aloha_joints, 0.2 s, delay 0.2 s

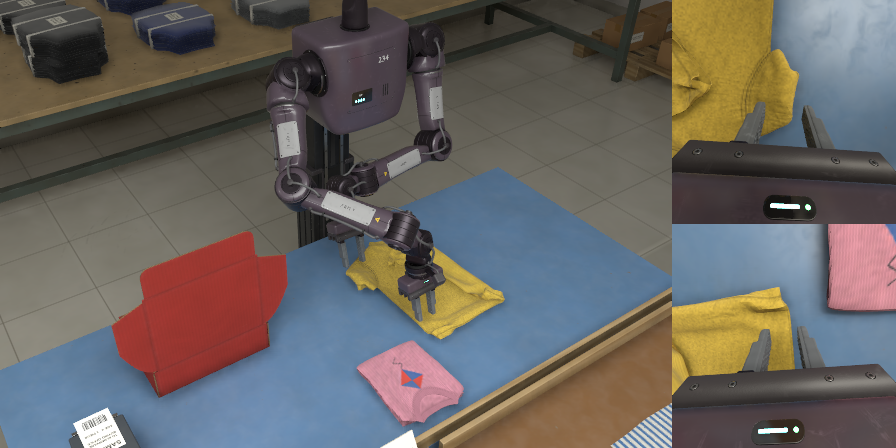R joints 49 26 -56 67 -70 -40 109, 584 -151 57, 21 5 -98, 0 -100 -5, 32. L joints 22 -3 -82 89 -6 -88 89, 312 -181 60, 38 -7 -92, 0 -100 7, 44. Torso joints 820. Base. Camera 1588 -1091 1350, -67 45 -60, 56 83 -1
[0.390, -0.048, -1.426, 1.554, -0.112, -1.537, 1.562, 0.40, 0.861, 0.450, -0.973, 1.165, -1.223, -0.706, 1.898, 0.29, 0.820, 0.000, 0.000, 0.000]

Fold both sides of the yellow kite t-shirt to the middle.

[0.395, -0.056, -1.435, 1.505, -0.105, -1.495, 1.564, 0.40, 0.847, 0.435, -0.990, 1.133, -1.172, -0.703, 1.863, 0.29, 0.820, 0.000, 0.000, 0.000]
